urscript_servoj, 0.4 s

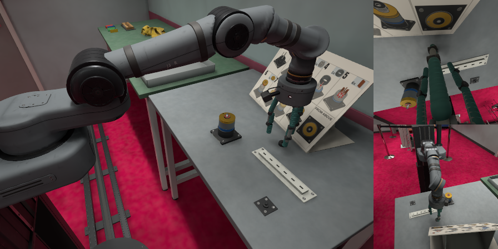R joints 10 -3 71 41 -23 80 -59, 721 -98 57, 0 0 -100, 47 -88 0, 72. Torso joints 833. Base. Camera 209 -477 535, 32 73 -60, 90 -43 -5
servoj([0.1816, -0.0440, 1.2444, 0.7176, -0.3968, 1.3969, -1.0281])
rq_move(112)
set_torso([0.833])
set_base([0.000, 0.000, 0.0000])

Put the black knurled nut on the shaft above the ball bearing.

servoj([0.1807, -0.0432, 1.2768, 0.7196, -0.3810, 1.3507, -1.0115])
